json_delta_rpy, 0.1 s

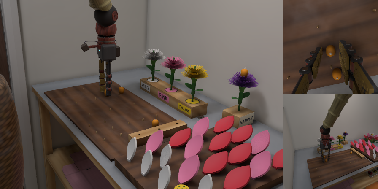R 662 69 39, 0 0 -100, 55 84 0, 36. Camera -208 -734 489, 75 55 -37, 60 -80 3

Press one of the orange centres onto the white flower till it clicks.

{"arm": {"grip": 0.09}}
